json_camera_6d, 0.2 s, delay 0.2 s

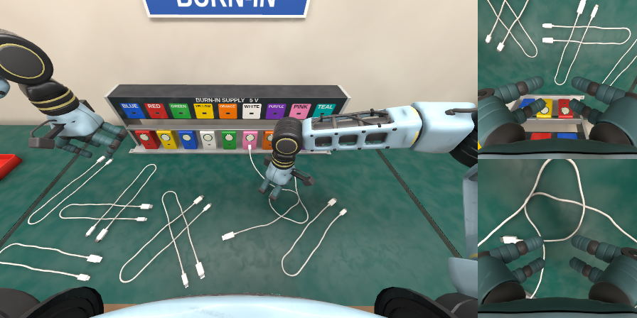R 125 97 524, 7 67 74, -64 60 -48, 33, tips 19 -24 109, 19 25 109, -19 25 110, -19 -25 110. L -345 -15 414, 0 64 77, -100 0 0, 33, tips 19 25 110, 19 -25 110, -19 -25 110, -19 25 110. Base. Head 0 50. Camera 521, 0 -64 -77
{"right": {"position": [0.125, 0.097, 0.524], "rotation": [0.765, 0.439, -0.471, -0.641, 0.596, -0.485], "gripper": 0.033, "thumb": [0.019, -0.024, 0.109], "index": [0.019, 0.025, 0.109], "middle": [-0.019, 0.025, 0.110], "ring": [-0.019, -0.025, 0.110]}, "left": {"position": [-0.345, -0.015, 0.414], "rotation": [0.001, 0.767, -0.642, -1.000, 0.001, 0.000], "gripper": 0.033, "thumb": [0.019, 0.025, 0.110], "index": [0.019, -0.025, 0.110], "middle": [-0.019, -0.025, 0.110], "ring": [-0.019, 0.025, 0.110]}, "base": [0.000, 0.000, 0.000], "head": [0.001, 0.874]}

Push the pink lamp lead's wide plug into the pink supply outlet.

{"right": {"position": [0.064, 0.146, 0.482], "rotation": [0.994, 0.023, -0.106, -0.086, 0.763, -0.641], "gripper": 0.033, "thumb": [0.019, -0.024, 0.109], "index": [0.019, 0.025, 0.110], "middle": [-0.019, 0.026, 0.110], "ring": [-0.019, -0.026, 0.110]}, "left": {"position": [-0.345, -0.015, 0.414], "rotation": [0.001, 0.767, -0.642, -1.000, 0.001, 0.000], "gripper": 0.034, "thumb": [0.019, 0.025, 0.110], "index": [0.019, -0.025, 0.110], "middle": [-0.019, -0.025, 0.110], "ring": [-0.019, 0.025, 0.110]}, "base": [0.000, 0.000, 0.000], "head": [0.000, 0.873]}
